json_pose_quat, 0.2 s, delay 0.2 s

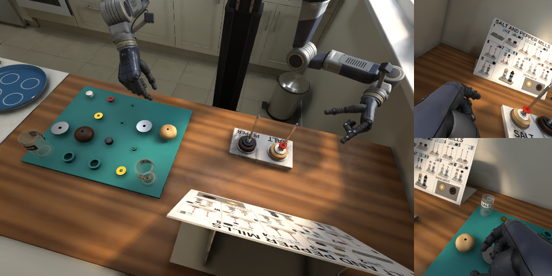R 461 -213 976, -4 47 -88, 99 10 0, 21, tips 15 22 124, 15 72 125, 6 44 74, -10 40 66, -21 39 60. L 403 390 951, 30 -81 -50, -94 -34 0, 72, tips 15 12 123, 15 -106 124, 6 -44 74, -10 -40 66, -22 -39 59. Base. Camera 928 48 1463, -57 -8 -82, -24 97 7
{"right": {"position": [0.461, -0.213, 0.976], "rotation": [0.179, -0.650, -0.721, -0.164], "gripper": 0.021, "thumb": [0.015, 0.022, 0.124], "index": [0.015, 0.072, 0.125], "middle": [0.006, 0.044, 0.074], "ring": [-0.010, 0.040, 0.066], "little": [-0.021, 0.039, 0.060]}, "left": {"position": [0.403, 0.390, 0.951], "rotation": [0.285, 0.709, -0.498, 0.410], "gripper": 0.072, "thumb": [0.015, 0.012, 0.123], "index": [0.015, -0.106, 0.124], "middle": [0.006, -0.044, 0.074], "ring": [-0.010, -0.040, 0.066], "little": [-0.022, -0.039, 0.059]}, "base": [0.000, 0.000, 0.000]}

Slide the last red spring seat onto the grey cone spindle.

{"right": {"position": [0.451, -0.311, 0.951], "rotation": [0.188, -0.598, -0.765, -0.147], "thumb": [0.016, 0.022, 0.124]}, "left": {"middle": [0.006, -0.043, 0.075], "little": [-0.021, -0.039, 0.060]}}
